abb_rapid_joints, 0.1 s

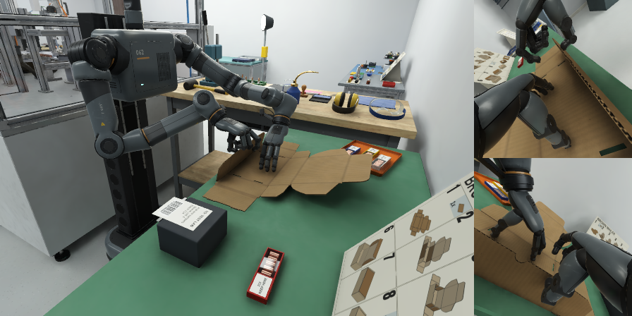R joints 12 13 -40 113 -21 -76 49, 556 -52 892, 29 0 -96, 96 -4 29, 33, tips 17 12 109, 27 79 111, 6 44 75, -13 40 67. L joints 47 31 -42 79 80 -68 -47, 614 42 837, 2 -3 -100, -10 99 -3, 96, tips 17 11 121, 29 -106 123, 6 -107 125, -18 -107 121. Torso joints 639. Base. Camera 908 -786 1275, -41 79 -44, 88 47 3
T_ROB_R: MoveAbsJ [12.2,13.0,-40.0,112.6,-21.4,-75.6,49.3], vmax, fine, tool0;
T_ROB_R: g_MoveTo 33.1;
T_ROB_R: Set_thumb [16.7,12.0,108.6];
T_ROB_R: Set_index [26.9,79.3,110.6];
T_ROB_R: Set_middle [5.6,43.9,75.0];
T_ROB_R: Set_ring [-13.1,40.3,67.0];
T_ROB_L: MoveAbsJ [47.2,31.1,-42.3,79.2,80.1,-67.9,-46.6], vmax, fine, tool0;
T_ROB_L: g_MoveTo 96.0;
T_ROB_L: Set_thumb [17.0,11.1,121.4];
T_ROB_L: Set_index [29.1,-106.1,123.4];
T_ROB_L: Set_middle [5.6,-107.4,124.7];
T_ROB_L: Set_ring [-18.0,-107.0,121.1];
Set_torso [638.8];
Set_base [0.0,0.0,0.0];

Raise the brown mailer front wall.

T_ROB_R: MoveAbsJ [8.9,13.8,-41.9,115.8,-24.8,-75.1,50.4], vmax, fine, tool0;
T_ROB_R: g_MoveTo 36.6;
T_ROB_R: Set_thumb [16.7,9.0,110.6];
T_ROB_R: Set_index [26.9,81.3,113.6];
T_ROB_R: Set_middle [5.6,43.9,75.1];
T_ROB_R: Set_ring [-13.2,40.2,67.1];
T_ROB_L: MoveAbsJ [47.9,29.7,-43.7,76.5,79.8,-68.4,-47.3], vmax, fine, tool0;
T_ROB_L: g_MoveTo 86.3;
T_ROB_L: Set_thumb [16.2,7.5,122.0];
T_ROB_L: Set_index [28.9,-105.5,123.5];
T_ROB_L: Set_middle [5.6,-105.0,126.4];
T_ROB_L: Set_ring [-17.7,-106.7,121.1];
